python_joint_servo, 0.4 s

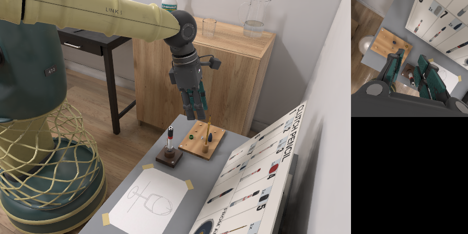R joints 132 26 51 96 -65 -61 -135, 819 -73 182, 27 5 -96, 19 -98 0, 34. Torso joints 458. Base. Camera 997 -677 642, -29 73 -62, 91 40 4
arm.servo_j([2.304, 0.459, 0.889, 1.681, -1.140, -1.056, -2.359])
arm.gripper.move(0.034)
torso.move(0.458)
base.move(0.000, 0.000, 0.000)

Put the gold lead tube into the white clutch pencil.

arm.servo_j([2.197, 0.365, 0.945, 1.445, -0.950, -1.309, -2.536])
